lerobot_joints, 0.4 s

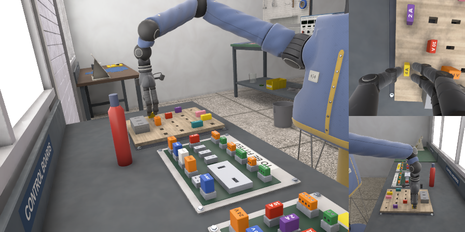R joints 131 42 -133 102 -72 26 49, 772 -359 995, 0 1 -100, -6 100 1, 21, tips 0 -22 177, 15 21 179, -15 21 178. Torso joints 577. Base. Camera 932 838 1330, -21 -93 -30, -96 25 -11
{"j1.pos": 131.4, "j2.pos": 42.4, "j3.pos": -132.8, "j4.pos": 101.5, "j5.pos": -71.7, "j6.pos": 26.0, "j7.pos": 48.8, "grip.pos": 14, "thumb_x.pos": 0.0, "thumb_y.pos": -22.3, "thumb_z.pos": 176.7, "index_x.pos": 15.2, "index_y.pos": 21.5, "index_z.pos": 178.5, "middle_x.pos": -15.2, "middle_y.pos": 20.5, "middle_z.pos": 177.7, "t1.pos": 577.0, "forward.pos": 0.0, "left.pos": 0.0, "turn_left.pos": 0.0}

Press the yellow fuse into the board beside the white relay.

{"j1.pos": 130.9, "j2.pos": 42.6, "j3.pos": -132.7, "j4.pos": 101.6, "j5.pos": -71.4, "j6.pos": 25.5, "j7.pos": 48.9, "grip.pos": 13, "thumb_x.pos": 0.0, "thumb_y.pos": -22.1, "thumb_z.pos": 176.8, "index_x.pos": 15.2, "index_y.pos": 21.4, "index_z.pos": 178.6, "middle_x.pos": -15.2, "middle_y.pos": 20.6, "middle_z.pos": 177.7, "t1.pos": 577.0, "forward.pos": 0.0, "left.pos": 0.0, "turn_left.pos": 0.0}
